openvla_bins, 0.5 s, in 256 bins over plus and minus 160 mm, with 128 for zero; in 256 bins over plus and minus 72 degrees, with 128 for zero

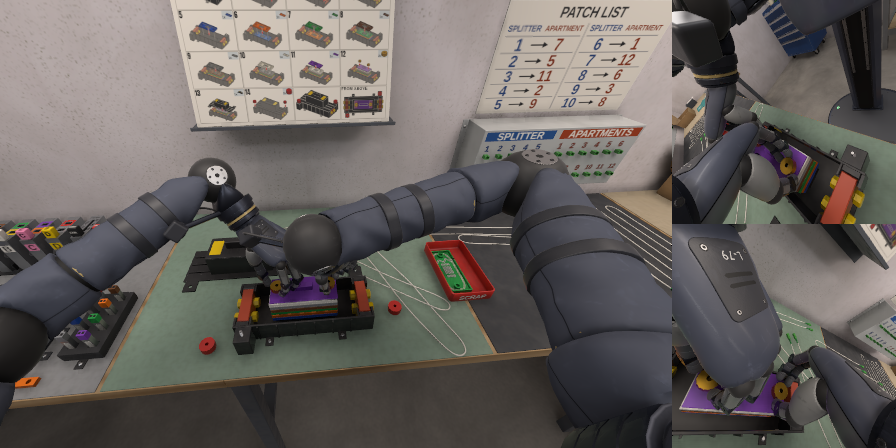R -14 110 532, 0 78 63, 26 -61 75, 25, tips 14 27 124, 24 68 125, 6 66 125, -10 40 58, -22 41 52. L -115 116 526, 0 78 62, -91 -26 33, 25, tips 16 -27 124, 24 -66 125, 6 -67 125, -10 -41 58, -22 -41 52. Base. Head -20 39. Camera 519, 0 -78 -63

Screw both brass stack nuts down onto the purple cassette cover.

129 128 129 128 95 101 74 128 128 128 128 128 128 128 128 128 128 128 131 128 127 130 128 129 128 128 94 102 73 128 128 128 128 127 128 128 128 128 128 128 129 128 128 129 128 128 128 128 128
